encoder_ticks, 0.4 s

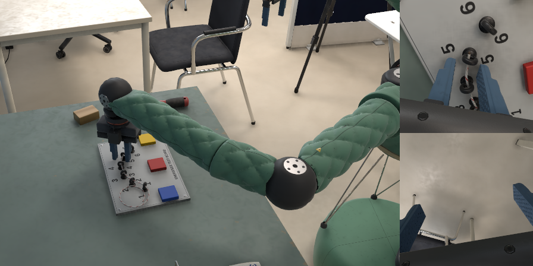R joints 105 30 -84 111 107 -97 83, 641 12 991, 0 0 -100, 0 100 0, 110. L joints 84 86 -78 86 -91 95 -65, 652 815 833, 0 -1 -100, -91 -41 1, 28. Torso joints 452. Camera -138 1547 1724, 46 -65 -60, -80 -60 4
3242,2387,1089,3316,3262,944,2997,110,3005,3023,1155,3030,1016,3134,1305,28,452

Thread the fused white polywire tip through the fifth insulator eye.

3242,2386,1089,3316,3261,944,2996,110,3007,2982,1156,2990,1037,3209,1304,28,452
